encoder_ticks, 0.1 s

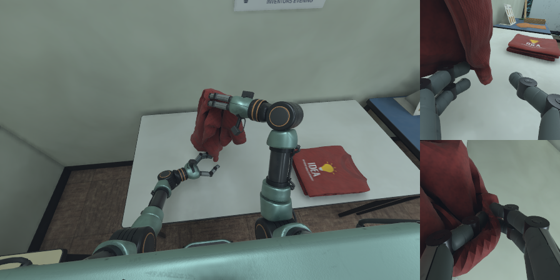R joints 10 -8 129 36 -82 -77, 547 -63 504, 67 66 -34, -32 67 66, 2, tips 0 -10 146, 12 7 147, -12 12 148. L joints 12 -9 47 89 -60 -31, 509 -61 153, 39 -91 -14, -92 -39 0, 49, tips 0 33 146, 12 -33 147, -12 -33 147. Torso joints 888. Base. Head -6 54. Camera 126 -7 879, 58 -6 -81, -10 -100 0
2162,1954,3510,2459,1114,1169,2,0,-10,146,12,7,147,-12,12,148,2180,1947,2584,3060,1364,1697,49,0,33,146,12,-33,147,-12,-33,147,888,0,0,2048,1983,2667

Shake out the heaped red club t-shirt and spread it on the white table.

2159,1948,3514,2455,1111,1166,0,0,22,125,12,-19,132,-12,-17,133,2188,1948,2571,3058,1357,1694,48,0,33,146,12,-33,147,-12,-33,147,888,0,0,2048,1983,2667
